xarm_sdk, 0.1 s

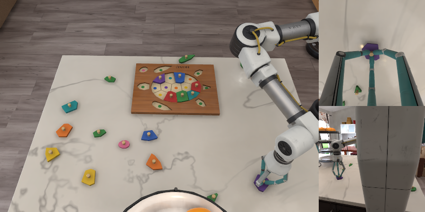R 433 -520 25, 1 0 -100, 100 4 1, 9, tips 0 -13 198, 9 5 197, -9 5 198. Base. Camera 796 -926 1013, -60 3 -80, 6 100 0
arm.set_servo_cartesian([432.6, -519.9, 24.6, 179.6, 0.1, 92.4])
arm.set_gripper_position(44)
arm.move_thumb(0.0, -12.7, 197.8)
arm.move_index(9.1, 4.9, 197.4)
arm.move_middle(-8.6, 4.8, 197.6)
base.move(0.0, 0.0, 0.0)

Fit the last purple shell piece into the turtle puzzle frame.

arm.set_servo_cartesian([432.7, -520.1, 26.1, 179.6, 0.0, 92.4])
arm.set_gripper_position(0)
arm.move_thumb(0.0, 5.4, 191.1)
arm.move_index(-13.7, -7.9, 186.8)
arm.move_middle(15.2, -9.0, 187.0)
base.move(0.0, 0.1, 0.0)
